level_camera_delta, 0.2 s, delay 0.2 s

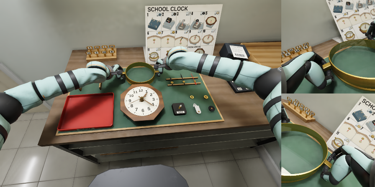R 93 481 482, -21 98 -2, -10 0 99, 4, tips 15 26 90, 15 49 92, 5 38 53. L -84 494 467, 49 87 9, 10 5 -99, 0, tips 14 -33 90, 16 -42 91, 6 -37 57. Base. Head -5 46. Camera 520, 1 81 58, 100 -1 0

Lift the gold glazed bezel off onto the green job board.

R500518500501500500496t500506497i501494497m500500500 L501518498500500500500t500498499i500502499m500500500 B500500500
